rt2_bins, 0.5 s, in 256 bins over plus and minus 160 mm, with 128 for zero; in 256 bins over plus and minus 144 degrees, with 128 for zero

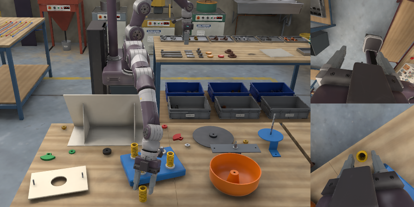R 105 -829 53, -17 -40 -90, -92 39 0, 54. L 399 300 333, 0 0 -100, 0 -100 0, 94. Base. Camera 96 -1803 914, 5 89 -45, 100 -4 2

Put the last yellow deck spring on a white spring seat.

0 129 129 131 128 128 128 255 128 128 128 128 128 128 0 128 128 128
